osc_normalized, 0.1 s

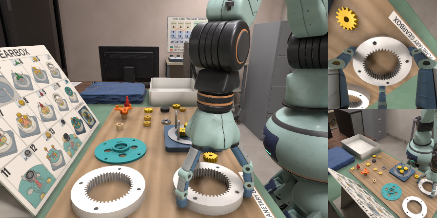R 267 366 27, 0 0 -100, -39 92 0, 126, tips 0 -71 148, 61 35 149, -62 36 148. Base. Camera 286 726 288, 18 -93 -31, -98 -19 1

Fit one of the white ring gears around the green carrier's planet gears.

[0.002, -0.007, 0.050, 0.000, 0.000, 0.000, -0.57, 0.000, 0.000, 0.000, 0.000, 0.000, 0.000, 0.000, 0.000, 0.000, 0.000, 0.000, 0.000]
